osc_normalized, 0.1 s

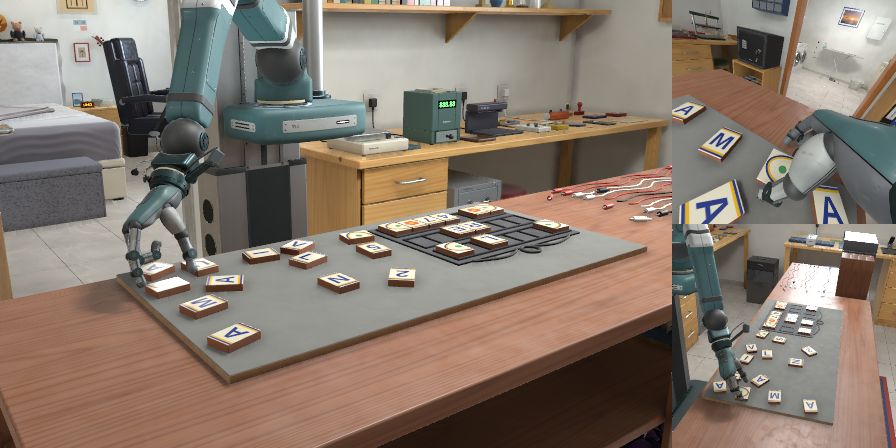R 489 -488 44, 48 6 -88, 12 -99 0, 48, tips 15 4 124, 15 89 126, 6 44 74. Base. Camera 1416 -849 384, -78 57 -27, 59 81 -1

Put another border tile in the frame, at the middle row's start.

[0.010, 0.007, -0.003, 0.003, -0.005, 0.005, 0.02, 0.000, 0.000, 0.000, 0.000, 0.000, 0.000, 0.000, 0.000, 0.000, 0.000, 0.000, 0.000]
